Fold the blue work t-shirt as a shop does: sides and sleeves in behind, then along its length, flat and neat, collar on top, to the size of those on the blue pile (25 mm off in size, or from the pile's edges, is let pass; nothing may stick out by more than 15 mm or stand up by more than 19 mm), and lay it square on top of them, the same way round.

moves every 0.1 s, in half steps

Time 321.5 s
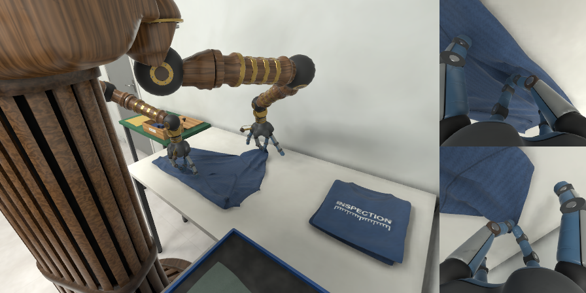C528 R551659535510599510570486570000t500492680i615500677m500511680r373500673e560536438 L434665505504600504430505429000t500507680i615500677m501495681r384500677e342559540

L500478500t500474482e505484507
L503484503
L511490511
L516494517t500499499i510500495m499499498r491500495
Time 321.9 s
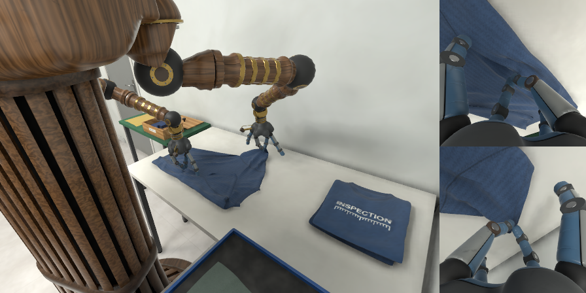C528 R551659535510599510570486570000t500492680i615500677m500511680r373500673e560536438 L436662507504600504430505429000t500507680i615500677m501495681r384500677e343556541

L517496519i519500490r482500490
L517498519i522500487r478500487
L512506514t500496497i517500489m500507494r483500489
L508514510t500496497i501500499m500510493r498500499
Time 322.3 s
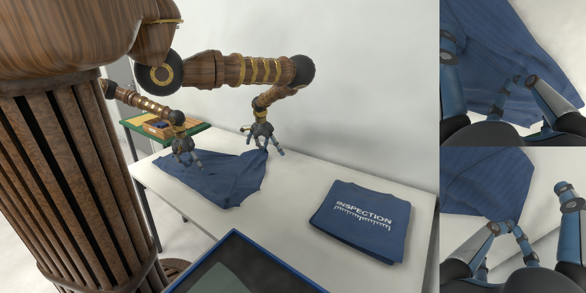C528 R551659535510599510570486570000t500492680i615500677m500511680r373500673e560536438 L440663511504600503430505429000t500506679i638500664m500490681r362500664e345556541

L505518507t500498498i495500503m500508495r505500503
L504516505t500499499i497500503m500506496r503500502
L501510502i501500500m500507496
Lt500498499i501500499e504496500
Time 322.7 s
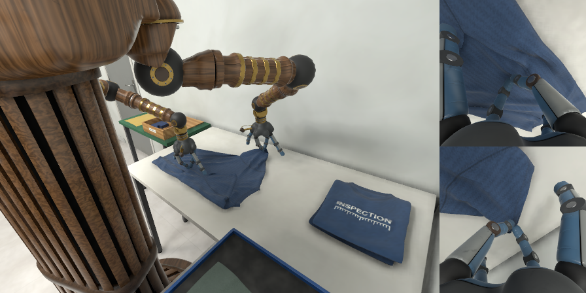C528 R551659535510599510570486570000t500492680i615500677m500511680r373500673e560536438 L441666512504600504430505429000t500506678i636500666m500491680r366500667e346559540

Li503500498r501500500
Lr502500501
R497498499
Li504500497r501500501
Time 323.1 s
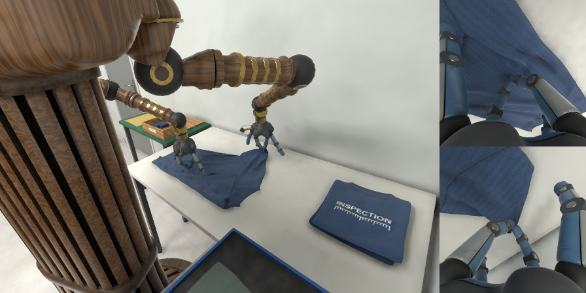C528 R551659535510599510570486570000t500492680i615500677m500511680r373500673e560536438 L441666512504600504430505429000t500506678i637500666m500491680r368500668e347558540

Lt500499499m500506496
Li501500499
hold
L496498495t500500499i501500499m500505497
L491496493t500506500i504500497m500498498r495500497
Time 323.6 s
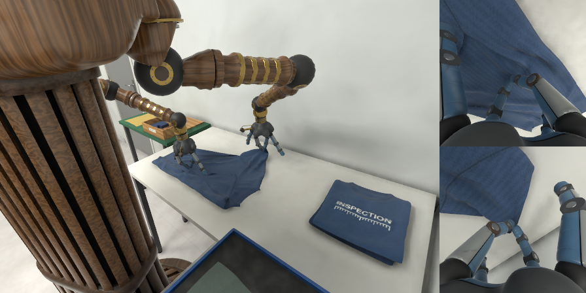C528 R551659535510599510570486570000t500492680i615500677m500511680r373500673e560536438 L441666512504600504430505429000t500506678i637500665m500490680r368500668e346558540

L485494489t500515501i507500494m500489499r489500492
L480492484498500501500t500514500i507500493m500485500r488500490
L478494479t500512501m500487501r490500492
L476496480499500503500i505500496m500493501
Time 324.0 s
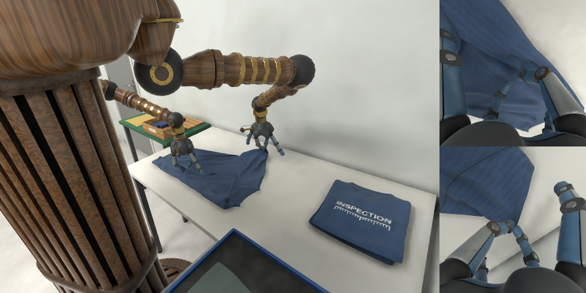C528 R551659535510599510570486570000t500492680i615500677m500511680r373500673e560536438 L438665509504600503430505429019t500520678i641500662m500481679r358500661e344558541

L474496478497500503500t500502501m500498500
L470498476
L470502474497500503500i504500496e489500500
L472504475t500499500m500501500e494500500
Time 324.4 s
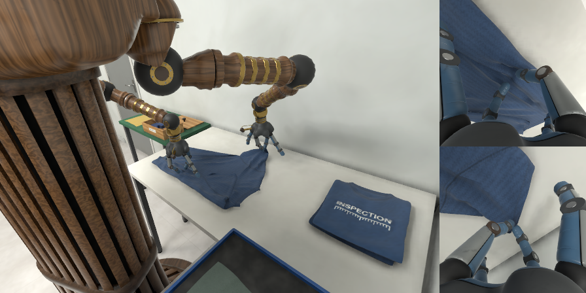C528 R551659535510599510570486570000t500492680i615500677m500511680r373500673e560536438 L431665504501600501430502429027t500523679i644500659m500477679r353500657e341558540

L478508479497500503500e496504500
L483512485t500499500i504500496
L491516493m500501500
L494518496
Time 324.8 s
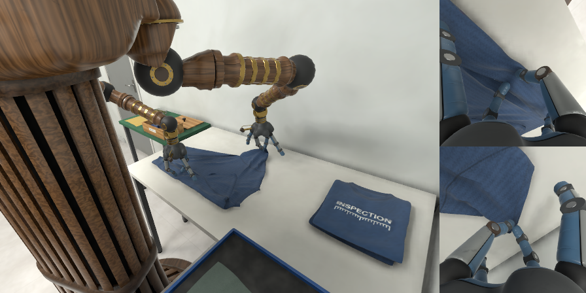C528 R551659535510599510570486570000t500492680i615500677m500511680r373500673e560536438 L428667501500600500430500429025t500522679i643500660m500478679r353500657e340559540

L497516497
hold
hold
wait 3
L500502500t500505501m500495501
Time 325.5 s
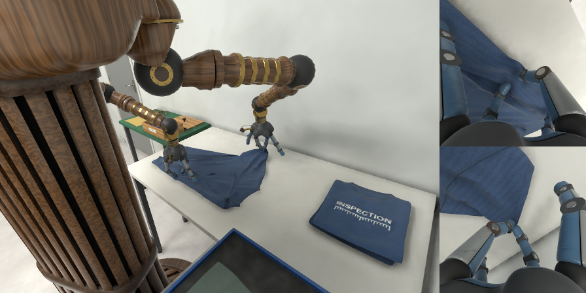C528 R551659535510599510570486570000t500492680i615500677m500511680r373500673e560536438 L428670501500600500430500429023t500521679i643500660m500479678r354500657e340561540

L503502503t500512500m500487500
L504502505t500516500m500483501
L505502507t500516500m500482501
L505500507t500512501m500485502
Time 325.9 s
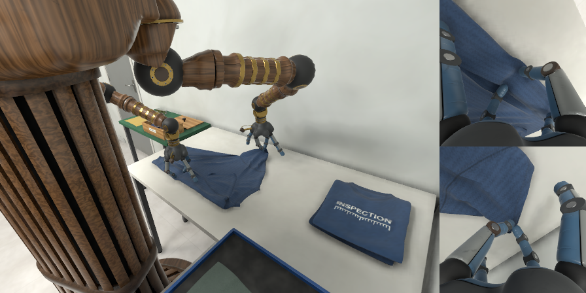C528 R551659535510599510570486570000t500492680i615500677m500511680r373500673e560536438 L429670502500600500430500429047t500535678i643500660m500469677r354500657e340561540

L505500507m500488502
L505500507t500495499i502500498m500504499r501500501
L504500505t500484495i499500501m500520493r505500504
L504500505t500499500i503500497m500499501r501500500
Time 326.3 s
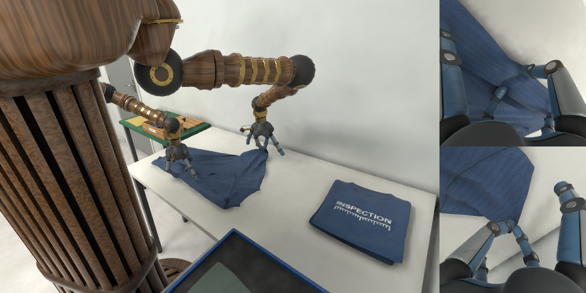C528 R551659535510599510570486570000t500492680i615500677m500511680r373500673e560536438 L431670503500600500430500429047t500535677i642500661m500468676r355500658e341561540

L504500505t500499502m500498503r499500499
Lt500498500i502500498m500502500r499500500
Lt500485494i498500501m500518492r506500505
Lt500483492i494500505m500522489
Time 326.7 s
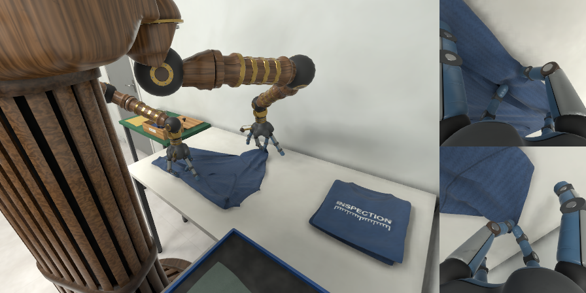C528 R551659535510599510570486570000t500492680i615500677m500511680r373500673e560536438 L432670504500600500430500429034t500529676i640500663m500474675r356500659e342561540

Lt500492496i493500505m500512495r511500509
Lt500501501i494500504m500499502r506500505
Lt500506504i495500503m500491506r504500503
Lt500502503i494500504m500496504r501500501
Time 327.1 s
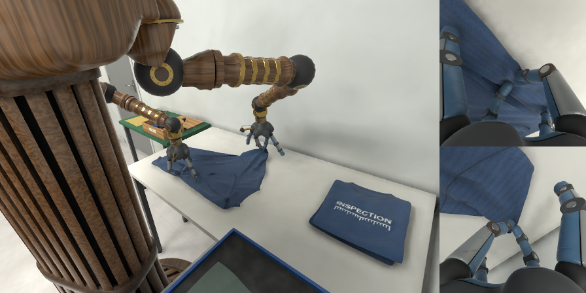C528 R551659535510599510570486570000t500492680i615500677m500511680r373500673e560536438 L432670504500600500430500429019t500522674i631500669m500483672r368500669e342561540

L493498494t500491497i495500503m500510495r499500499
L490498491t500483493i494500503m500521489r500500499
L486500488t500487495i496500502m500516492r501500500e496496502
L486500486t500497500i494500503m500504500
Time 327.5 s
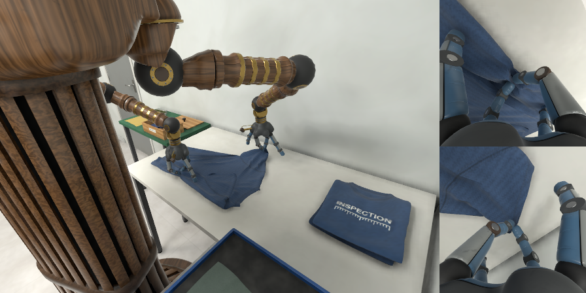C528 R551659535510599510570486570000t500492680i615500677m500511680r373500673e560536438 L430670503500600500430500429000t500512672i625500673m500493668r373500672e341560540

L488498488t500502502i493500503m500498503r498500499
L492498490t500504503i493500503m500495505
L494500496t500504503i494500503m500493505
Lt500503503i499500501m500494505r496500497
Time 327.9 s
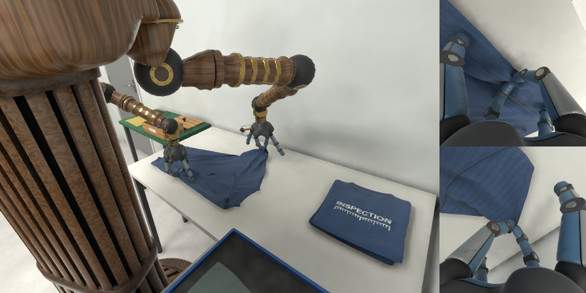C528 R551659535510599510570486570000t500492680i615500677m500511680r373500673e560536438 L428670501500600500430500429008t500516675i618500676m500489673r372500672e340561540

Lt500501503i504500498m500496504r495500496
Lt500501502i509500495m500497503r493500495
Li512500493m500497502r490500493
Li513500493r489500492
